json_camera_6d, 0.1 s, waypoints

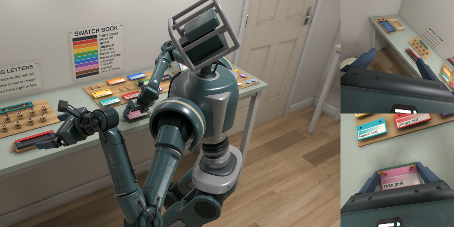R -171 -13 1664, -40 37 84, 82 -26 50, 99. L -351 52 1014, -85 17 50, 29 -64 71, 110. Base. Camera 934, 7 -84 -54
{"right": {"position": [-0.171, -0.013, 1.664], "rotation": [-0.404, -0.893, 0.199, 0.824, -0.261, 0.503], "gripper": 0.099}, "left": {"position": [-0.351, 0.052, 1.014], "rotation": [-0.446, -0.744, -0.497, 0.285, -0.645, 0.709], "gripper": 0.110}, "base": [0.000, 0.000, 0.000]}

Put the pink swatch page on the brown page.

{"right": {"position": [-0.171, -0.013, 1.664], "rotation": [-0.417, -0.889, 0.189, 0.819, -0.277, 0.502], "gripper": 0.110}, "left": {"position": [-0.351, 0.052, 1.014], "rotation": [-0.446, -0.744, -0.497, 0.285, -0.645, 0.709], "gripper": 0.110}, "base": [0.000, 0.001, -0.001]}
